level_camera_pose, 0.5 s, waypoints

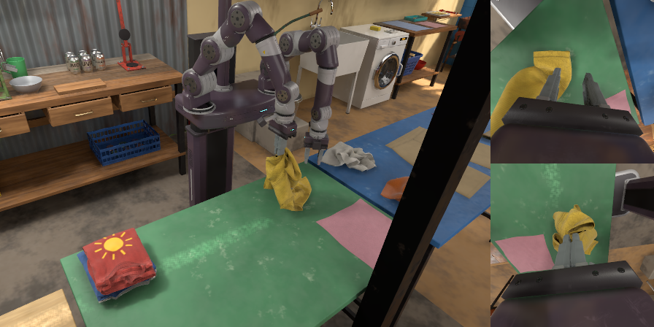R 163 649 1092, 0 100 0, -61 0 80, 5. L 336 793 1268, 1 100 -1, 99 -1 -10, 44. Base. Camera 1709, 3 55 84, 100 -6 0
R541662523500600500439500580005 L584698567501600499599499490044 B500500500

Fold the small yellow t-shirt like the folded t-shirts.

R541662523500600500439500580002 L579704567501600499599499511044
